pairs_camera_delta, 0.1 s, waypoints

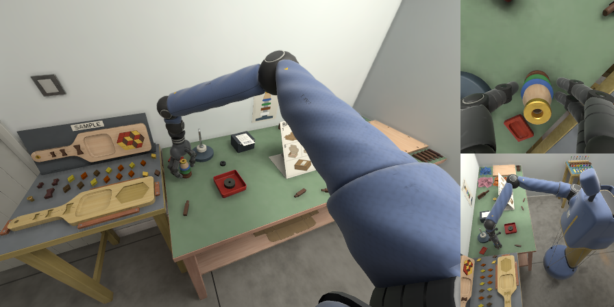R -240 81 936, 0 77 63, -62 50 -61, 71, tips 0 -48 176, 15 46 178, -15 46 178. Base. Head -17 39. Camera 700, 0 -77 -63

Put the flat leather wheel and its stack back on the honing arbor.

position x=+0 y=+19 z=+16 rotation rx=+0.2 ry=-0.4 rz=+0.3 grip=+1 thumb thumb_x=+0 thumb_y=+0 thumb_z=+0 index index_x=+0 index_y=+1 index_z=+0 middle middle_x=+0 middle_y=+0 middle_z=+0 | base forward=+0 left=+0 turn_left=+0.0 | head pan=-0.1 tilt=-1.0
